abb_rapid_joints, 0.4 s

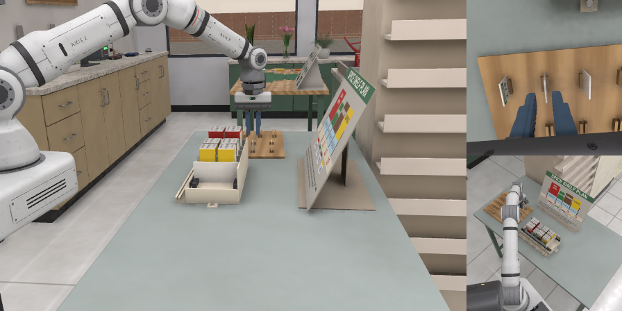R joints 39 60 60 0 60 130, 606 -442 76, 0 0 -100, -18 98 0, 18. Torso joints 551. Base. Camera -710 -741 418, 92 26 -30, 26 -97 -2
MoveAbsJ [39.0,59.5,60.3,0.0,60.3,130.3], vmax, fine, tool0;
g_MoveTo 18.2;
Set_torso [550.5];
Set_base [0.0,0.0,0.0];

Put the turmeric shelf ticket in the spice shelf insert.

MoveAbsJ [38.9,61.0,61.1,0.0,58.0,130.4], vmax, fine, tool0;
